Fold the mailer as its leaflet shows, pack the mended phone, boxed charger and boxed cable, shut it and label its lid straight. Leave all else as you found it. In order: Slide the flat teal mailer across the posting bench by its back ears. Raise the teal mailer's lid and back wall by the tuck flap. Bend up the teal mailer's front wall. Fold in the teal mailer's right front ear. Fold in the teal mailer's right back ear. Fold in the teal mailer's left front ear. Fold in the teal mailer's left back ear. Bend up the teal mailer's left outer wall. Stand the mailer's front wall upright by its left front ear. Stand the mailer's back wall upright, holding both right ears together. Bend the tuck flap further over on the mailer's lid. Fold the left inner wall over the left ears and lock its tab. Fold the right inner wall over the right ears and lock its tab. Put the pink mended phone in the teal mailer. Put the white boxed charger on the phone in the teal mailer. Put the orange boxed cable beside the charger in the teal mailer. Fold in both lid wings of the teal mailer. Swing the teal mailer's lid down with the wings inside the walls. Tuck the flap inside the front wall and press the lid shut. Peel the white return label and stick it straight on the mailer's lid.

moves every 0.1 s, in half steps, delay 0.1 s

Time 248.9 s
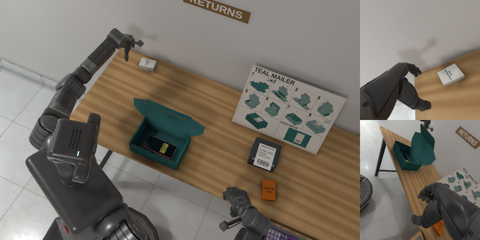C558 R568829356498599510475490596049t515515624i521579626m504579625r487580622l472581610e535802268 L462836557500600501481501402080t514501624i524406625m506405625r490459566l478461559e409797471

L499494495 B507506477
hold
hold
hold
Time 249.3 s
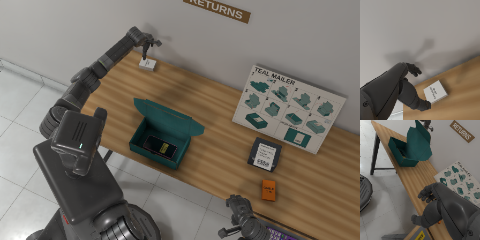C558 R569829350498599510483490598049t515515624i521579626m504579625r487580622l472581610e529802265 L479836559500600501473501404080t514501624i524406625m506405625r490459566l478461559e419797477

hold
hold
hold
hold
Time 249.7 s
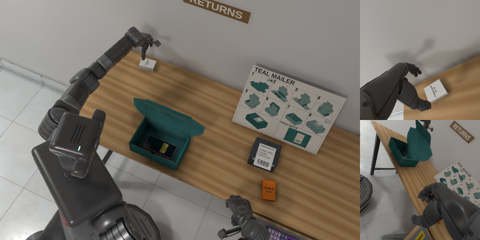C558 R569829350498599510483490598049t515515624i521579626m504579625r487580622l472581610e529802265 L479835559500600501473501404080t514501624i524406625m506405625r490459566l478461559e419797477

hold
L499538497
L500578496
L502600497500502500500
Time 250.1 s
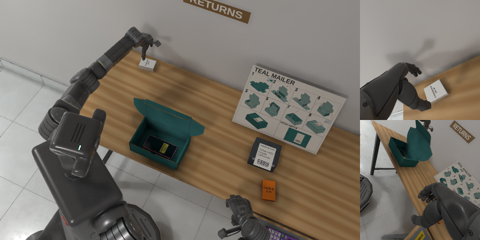C558 R569829350498599510483490598049t515515624i521579626m504579625r487580622l472581610e529802265 L479838559500600501473502404080t514501624i524406625m506405625r490459566l478461559e419798477

L501590498
L501572498
L498552499
L498526499
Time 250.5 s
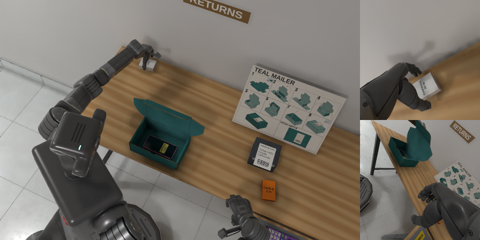C558 R569829350498599510483490598049t515515624i521579626m504579625r487580622l472581610e529802265 L479856559500600501473501404080t514501624i524406625m506405625r490459566l478461559e422803474

L498508499
hold
hold
hold
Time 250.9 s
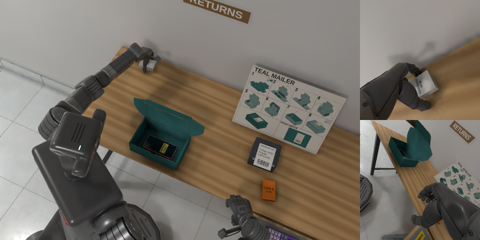C558 R569829350498599510483490598049t515515624i521579626m504579625r487580622l472581610e529802265 L479860559500600501473501404080t514501624i524406625m506405625r490459566l478461559e424804473

Lt501495500i500505500m500506500
Lt501489500i500511500m500511500
Lt500488500i500512500m500512500
Lt500489500i500512500m500512500
Lt500489500i500512500m500512500
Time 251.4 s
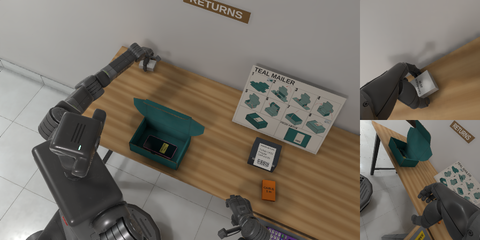C558 R569829350498599510483490598049t515515624i521579626m504579625r487580622l472581610e529802265 L479860559500600501473501404059t515490624i524417625m506417625r490459566l478461559e424804473

Lt500490500i500505500m500510500
Lt500498500i499500500m500499500
Lt501493499i499500499m500500499r500500499l501500499
Lt501488498i499503499m500502498r500500497l501500497
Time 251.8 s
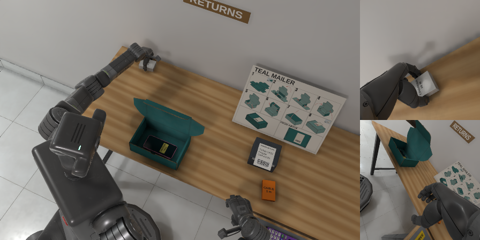C558 R569829350498599510483490598049t515515624i521579626m504579625r487580622l472581610e529802265 L479860559500600501473501404053t515489625i524421626m507421626r490459566l478461559e423804473

Lt501489499i500505500m500505499
Lt500489499i500508500m500508499r500500497
Lr500500497l501500498
Lt500489499l501499498
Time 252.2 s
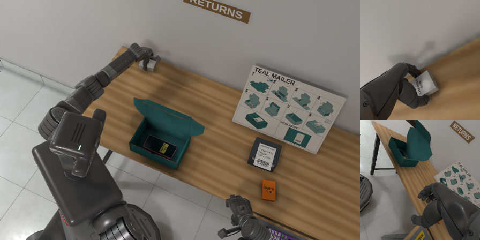C558 R569829350498599510483490598049t515515624i521579626m504579625r487580622l472581610e529802265 L479860559500600501473501404051t515487624i524421626m507421625r490459562l479461556e423804473

Lt500488499m499506499r500500497l500500498
Lr500500497l500500498
L498494499
L498480499r500499498l500499498
L498458499
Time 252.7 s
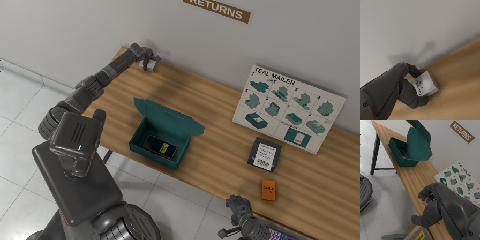C558 R569829350498599510483490598049t515515624i521579626m504579625r487580622l472581610e529802265 L479860558500600501472501404051t515488624i524422626m506421625r490460559l479460553e423804473

L498430499
L498410499r499499499l500499499
L499398497
L499402497
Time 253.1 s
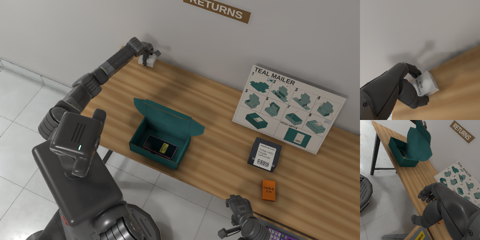C558 R569829350498599510483490598049t515515624i521579626m504579625r487580622l472581610e529802265 L479848559500600502473502404051t515488624i524422626m506421625r490459557l479459552e420801475

L499436497r500499499l500499499
L498472499
hold
hold
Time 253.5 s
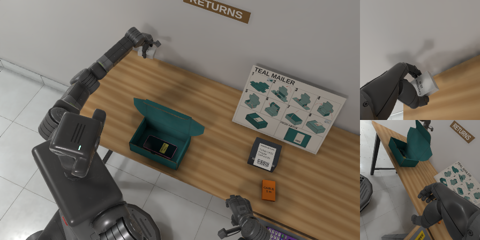C558 R569829350498599510483490598049t515515624i521579626m504579625r487580622l472581610e529802265 L479835558500600502473502404051t515488624i524422626m506421625r490458556l478458551e419798477

hold
B500499503
B501495513
B503491527
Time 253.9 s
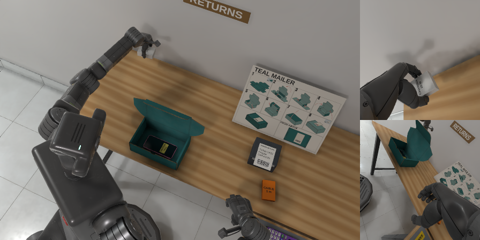C558 R569829351498599510482490598049t515515624i521579626m504579625r487580622l472581610e530802265 L478835559500600501473501404051t515488624i524422626m506421625r490457556l478458551e419798476

B506486540
B507482552
L504498498 B508479561
B509477568
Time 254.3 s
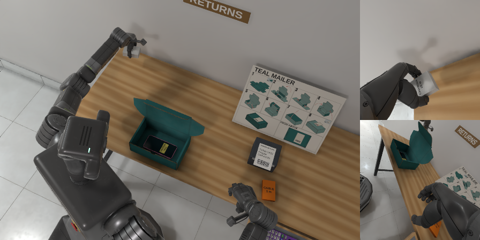C558 R574829364497599510469490595049t515515624i521579626m504579625r487580622l472581610e544802272 L456835558500600501486501401051t515488624i524422626m506421625r490457556l478458551e410798470

B510475571
B510475572
B510476570
B509478566
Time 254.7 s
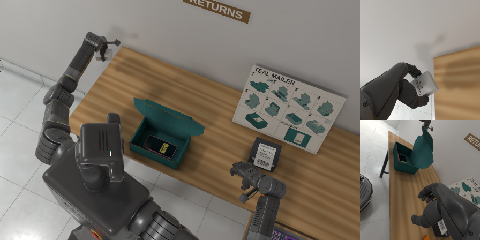C558 R579829387495599509449490586049t515515624i521579626m504579625r487580622l472581610e569802291 L422835550500600501508501400051t515487624i524422626m506421625r490457556l478458551e396798455

B508480560
B507483549
B505487537
B503492524
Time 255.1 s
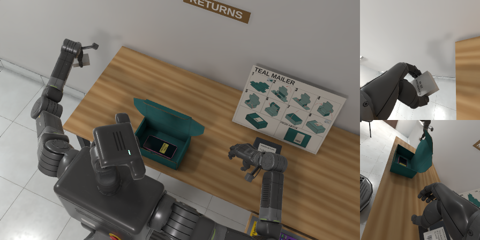C558 R579829405494599508436490576049t515515624i521579626m504579625r487580622l472581610e587802310 L397835540500600501525502403051t515487624i524422626m506421625r490457556l478458551e387798440

B501497511
hold
hold
hold
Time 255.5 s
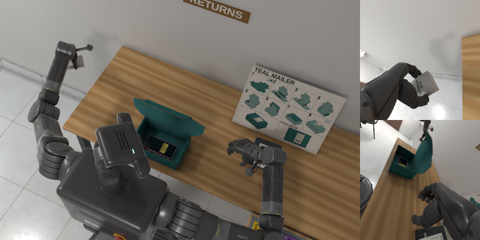C558 R578829409493599508433490574049t515515624i521579626m504579625r487580622l472581610e590802315 L392835537500600501528501404051t515487624i524422626m506421625r490457556l478458551e385798436

hold
hold
L526496460500506500500
L550498423500512500500
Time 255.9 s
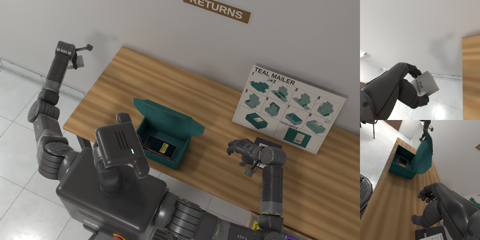C558 R579829409493599508433490574049t515515624i521579626m504579625r487580622l472581610e590802315 L392835537500600501528501404051t515487624i524422626m506421625r490457556l478458551e385798436

L564498398500516500500
L565496397500518500500
L567496398498518499500
L566498399498518499500
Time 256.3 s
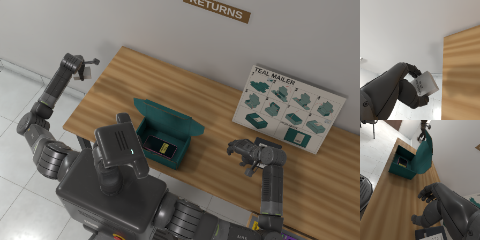C558 R578829408493599508433490574049t515515624i521579626m504579625r487580622l472581610e590802315 L405835518499600502517502401051t515488624i524422626m506421625r490457556l478458551e375805426

L565498401498516499500
L565498401497516501500
L565498401497518501500
L565498401498518499500e483506474
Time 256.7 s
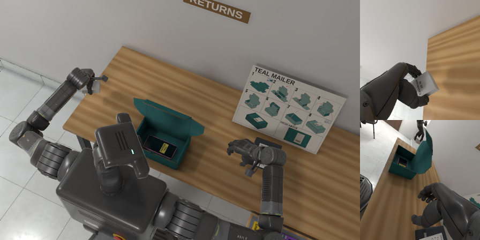C558 R578829408493599508433490574049t515515624i521579626m504579625r487580622l472581610e590802315 L418835498499600502505502400051t515488624i524422626m506421625r490457556l478458551e369808417

L565498401498516499500e487508479
L566498402498516499500
L566500402498518499500
L566498402498518499500
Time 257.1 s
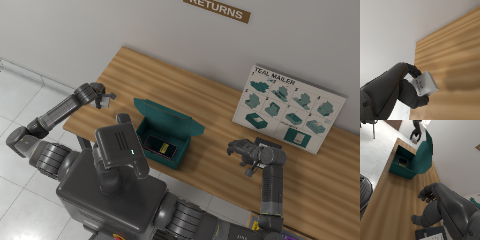C558 R578829408493599508433490574049t515515624i521579626m504579625r487580622l472581610e590802315 L431835478500600501494501400051t515488624i524422626m506421625r490457556l478458551e366811412

L566500402497518501500
L569500406498516499500
L573500415498516499500
L579498424498516499500
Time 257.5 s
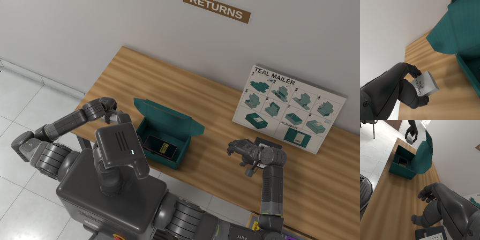C558 R579829408493599508433490574049t515515624i521579626m504579625r487580622l472581610e590802315 L445836459500600501482501402051t515488624i524422626m506421625r490457556l478458551e370816410

L589498431497518501500
L595498440499518502500
L601500450500518500500
L604500457498516499500
